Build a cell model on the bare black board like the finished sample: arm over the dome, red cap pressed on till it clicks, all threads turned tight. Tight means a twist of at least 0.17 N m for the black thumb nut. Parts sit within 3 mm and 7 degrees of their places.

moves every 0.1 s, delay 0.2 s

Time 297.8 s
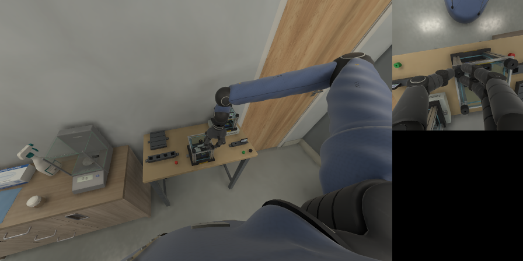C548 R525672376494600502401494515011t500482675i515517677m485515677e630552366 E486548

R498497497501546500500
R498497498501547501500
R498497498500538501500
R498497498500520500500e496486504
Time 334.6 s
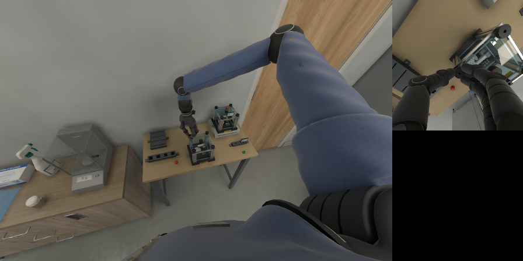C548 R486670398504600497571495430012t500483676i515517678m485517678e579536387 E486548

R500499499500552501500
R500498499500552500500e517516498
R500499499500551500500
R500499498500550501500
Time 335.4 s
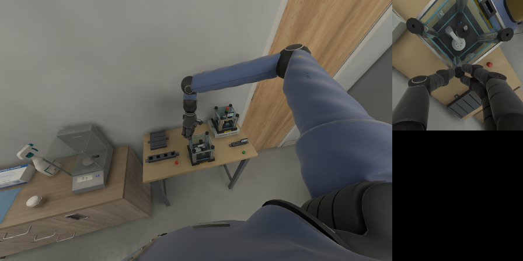C548 R487671399495600497435495424012t500483676i515517678m485517678e592552384 E486548

R499498497500548501500
R498498497500547500500
R498498497500547500500e503509499
R498499497501548500500
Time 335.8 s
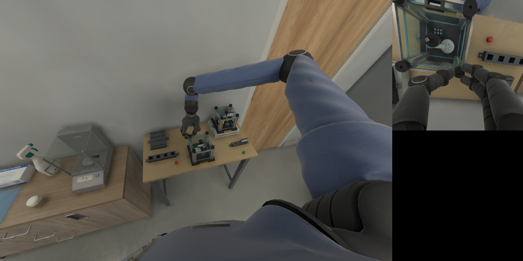C548 R488671398494600500401494485012t500483676i515517678m485517678e595556383 E486548

R498498497501548501500
R497498498501547501500e501510499
R497499498500547500500
R497498498500536500500i500484493
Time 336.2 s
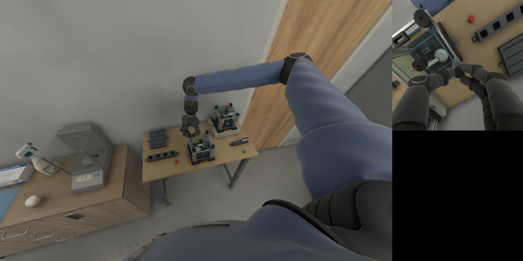C548 R488669397494600505415493552012t500483676i515517678m485517677e595558383 E486548

hold
R499498499501503500500
R499498499
Ri500485494m500488495
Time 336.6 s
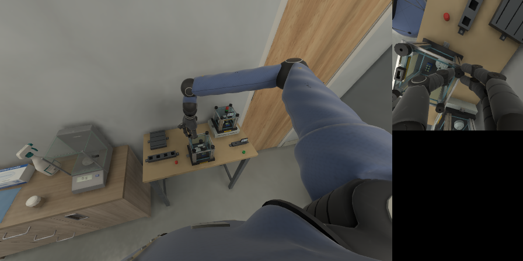C548 R487671397496600506442493581012t500482676i515517678m485516677e594561383 E486548

R499498499500500500500t500509497i500493498m500494498e501495500
R499497499t500499500i500500501m500501500e499488501
R498496500500489500500t500498500i500501500m500502500e500481501
R498496500500472500500t500498500i500503500m500503500e502482502
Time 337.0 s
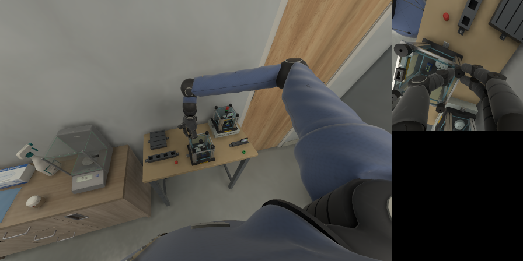C548 R487671397496600506443493582013t500482677i515517678m485517678e593559384 E486548

R498496500500461500500t500497499i500504499m500504500e502487500
R500498500500455500500t500496499i500505500m500505500e504493500
R500497501500453500500t500495499i500504500m500504500
R500500500500453500500t500497500i500503500m500503500e501491500
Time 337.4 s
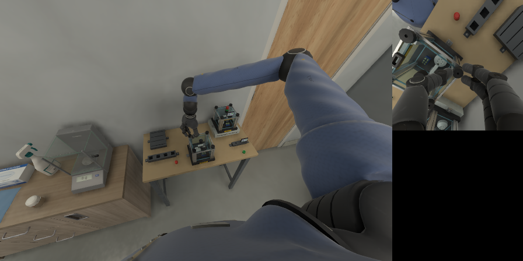C548 R487668397494600504414493551021t500477677i515520678m485521678e594551384 E486548

R499500499500452500500t500499500
R499497500501452500500
R499499499500452499500
R499498500500452499500e492489502
